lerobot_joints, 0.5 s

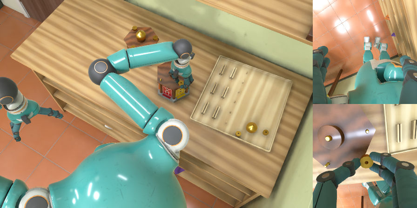R joints 127 1 106 129 79 86 -129, 319 -418 169, -1 -1 -100, -90 -44 1, 13, tips 0 -15 145, 12 16 146, -12 15 147. L joints 131 71 -58 121 -47 106 -1, 300 146 377, 0 0 -100, 0 -100 0, 126, tips 0 75 145, 12 -74 147, -12 -74 147. Torso joints 437. Base. Camera -225 -51 1257, 41 -19 -89, -47 -88 -3
{"right_j1.pos": 126.6, "right_j2.pos": 1.1, "right_j3.pos": 106.4, "right_j4.pos": 129.5, "right_j5.pos": 78.5, "right_j6.pos": 85.6, "right_j7.pos": -129.4, "right_grip.pos": 11, "right_thumb_x.pos": 0.0, "right_thumb_y.pos": -14.9, "right_thumb_z.pos": 145.0, "right_index_x.pos": 11.5, "right_index_y.pos": 16.3, "right_index_z.pos": 146.1, "right_middle_x.pos": -11.5, "right_middle_y.pos": 14.9, "right_middle_z.pos": 146.7, "left_j1.pos": 130.6, "left_j2.pos": 71.5, "left_j3.pos": -58.0, "left_j4.pos": 120.6, "left_j5.pos": -46.8, "left_j6.pos": 106.1, "left_j7.pos": -1.1, "left_grip.pos": 100, "left_thumb_x.pos": 0.0, "left_thumb_y.pos": 75.1, "left_thumb_z.pos": 145.4, "left_index_x.pos": 11.5, "left_index_y.pos": -74.1, "left_index_z.pos": 146.5, "left_middle_x.pos": -11.5, "left_middle_y.pos": -74.1, "left_middle_z.pos": 146.5, "t1.pos": 436.6, "forward.pos": 0.0, "left.pos": 0.0, "turn_left.pos": 0.0}

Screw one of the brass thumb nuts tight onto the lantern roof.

{"right_j1.pos": 129.8, "right_j2.pos": -10.2, "right_j3.pos": 109.1, "right_j4.pos": 122.9, "right_j5.pos": 79.4, "right_j6.pos": 88.7, "right_j7.pos": -129.7, "right_grip.pos": 0, "right_thumb_x.pos": 0.0, "right_thumb_y.pos": -0.6, "right_thumb_z.pos": 138.9, "right_index_x.pos": 11.5, "right_index_y.pos": 5.3, "right_index_z.pos": 141.9, "right_middle_x.pos": -11.5, "right_middle_y.pos": 4.1, "right_middle_z.pos": 142.0, "left_j1.pos": 130.6, "left_j2.pos": 71.5, "left_j3.pos": -58.0, "left_j4.pos": 120.6, "left_j5.pos": -46.8, "left_j6.pos": 106.1, "left_j7.pos": -1.1, "left_grip.pos": 100, "left_thumb_x.pos": 0.0, "left_thumb_y.pos": 75.2, "left_thumb_z.pos": 145.4, "left_index_x.pos": 11.5, "left_index_y.pos": -74.1, "left_index_z.pos": 146.5, "left_middle_x.pos": -11.5, "left_middle_y.pos": -74.1, "left_middle_z.pos": 146.5, "t1.pos": 436.6, "forward.pos": 0.0, "left.pos": 0.0, "turn_left.pos": 0.0}
